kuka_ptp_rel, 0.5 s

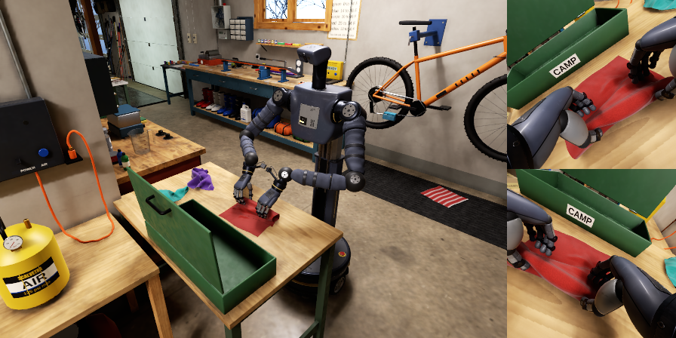R joints 28 34 -58 106 17 -59 63, 501 -78 34, 0 25 -97, 100 7 1, 37, tips 15 20 124, 21 73 125, 4 73 125, -12 73 121, -28 76 110. L joints 35 30 -64 103 18 -67 64, 503 54 34, -5 -17 -98, -100 8 4, 37, tips 15 -20 124, 21 -72 126, 4 -73 126, -12 -73 122, -27 -75 110. Torso joints 766. Base. Camera 1371 953 926, -59 -66 -46, -74 68 -2

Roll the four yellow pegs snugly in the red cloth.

R: PTP_REL {A1 2.74, A2 1.53, A3 0.21, A4 3.18, A5 3.05, A6 -3.21, A7 0.15}
R: GRIP(39.2)
R: SET_middle({middle_x 0.0, middle_y 1.1, middle_z 0.2})
R: SET_ring({ring_x 0.6, ring_y 1.0, ring_z 0.1})
R: SET_little({little_x -0.4, little_y 1.3, little_z 0.3})
L: PTP_REL {A1 1.73, A2 0.91, A3 1.25, A4 3.19, A5 1.98, A6 -3.43, A7 -0.65}
L: GRIP(38.3)
L: SET_middle({middle_x 0.0, middle_y -1.1, middle_z -0.1})
L: SET_ring({ring_x 0.2, ring_y -1.1, ring_z -0.2})
L: SET_little({little_x 0.0, little_y -1.0, little_z 0.0})
